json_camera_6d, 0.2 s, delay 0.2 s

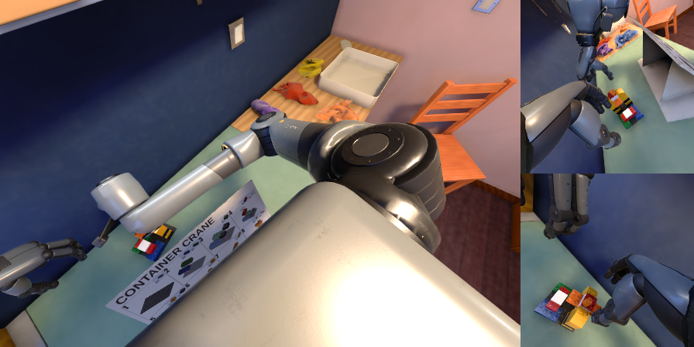R -380 118 548, -1 51 86, -93 -33 18, 67, tips 17 5 124, 27 89 125, 6 89 125, -13 40 66. L -455 223 436, 3 51 86, -44 78 -45, 50, tips 17 -13 124, 27 -80 124, 6 -80 125, -13 -40 67. Base. Camera 738, 0 -51 -86
{"right": {"position": [-0.380, 0.118, 0.548], "rotation": [-0.373, 0.799, -0.472, -0.928, -0.326, 0.182], "gripper": 0.067, "thumb": [0.017, 0.005, 0.124], "index": [0.027, 0.089, 0.125], "middle": [0.006, 0.089, 0.125], "ring": [-0.013, 0.040, 0.066]}, "left": {"position": [-0.455, 0.223, 0.436], "rotation": [0.897, 0.365, -0.249, -0.440, 0.777, -0.449], "gripper": 0.050, "thumb": [0.017, -0.013, 0.124], "index": [0.027, -0.080, 0.124], "middle": [0.006, -0.080, 0.125], "ring": [-0.013, -0.040, 0.067]}, "base": [0.000, 0.000, 0.000]}

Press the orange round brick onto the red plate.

{"right": {"position": [-0.294, 0.099, 0.526], "rotation": [-0.373, 0.798, -0.472, -0.928, -0.325, 0.184], "gripper": 0.070, "thumb": [0.017, 0.003, 0.124], "index": [0.027, 0.089, 0.124], "middle": [0.006, 0.090, 0.125], "ring": [-0.013, 0.040, 0.066]}, "left": {"position": [-0.454, 0.222, 0.435], "rotation": [0.897, 0.365, -0.248, -0.440, 0.777, -0.450], "gripper": 0.050, "thumb": [0.017, -0.013, 0.123], "index": [0.027, -0.080, 0.124], "middle": [0.006, -0.080, 0.125], "ring": [-0.013, -0.040, 0.066]}, "base": [0.000, 0.000, 0.000]}
